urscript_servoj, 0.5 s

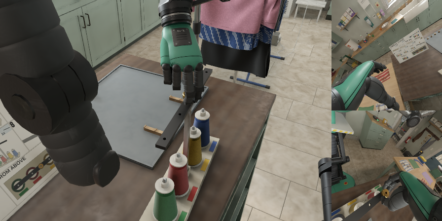R joints 88 16 -84 73 120 -77 -63, 439 69 278, -3 0 -100, -46 89 1, 18, tips 15 30 124, 24 62 125, 6 63 125, -10 40 60, -21 40 54. L joints 85 65 -20 79 66 -115 -2, 416 502 564, 0 1 -100, -100 0 0, 96, tips 15 12 123, 21 -106 124, 4 -106 125, -13 -107 122, -28 -104 102. Torso joints 415. Base. Camera 316 548 621, 27 -74 -62, -94 -34 -1
servoj([1.5341, 0.2769, -1.4738, 1.2668, 2.1023, -1.3479, -1.1057]) # right
rq_move(208) # right
set_thumb([0.015, 0.030, 0.124]) # right
set_index([0.024, 0.062, 0.125]) # right
set_middle([0.006, 0.063, 0.125]) # right
set_ring([-0.010, 0.040, 0.060]) # right
set_little([-0.021, 0.040, 0.054]) # right
servoj([1.4859, 1.1350, -0.3553, 1.3862, 1.1466, -2.0047, -0.0335]) # left
rq_move(0) # left
set_thumb([0.015, 0.012, 0.123]) # left
set_index([0.021, -0.106, 0.124]) # left
set_middle([0.004, -0.106, 0.125]) # left
set_ring([-0.013, -0.107, 0.122]) # left
set_little([-0.028, -0.104, 0.102]) # left
set_torso([0.415])
set_base([0.000, 0.000, 0.0000])

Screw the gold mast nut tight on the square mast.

servoj([1.7544, 0.5075, -1.7230, 1.7658, 1.6717, -0.8131, 0.1174]) # right
rq_move(248) # right
set_thumb([0.017, 0.042, 0.121]) # right
set_index([0.023, 0.057, 0.124]) # right
set_middle([0.006, 0.056, 0.122]) # right
set_ring([-0.010, 0.042, 0.056]) # right
set_little([-0.021, 0.041, 0.052]) # right
servoj([1.5148, 1.1233, -0.3646, 1.3709, 1.1336, -2.0174, -0.0406]) # left
set_torso([0.410])
set_base([0.000, 0.000, -0.0001])
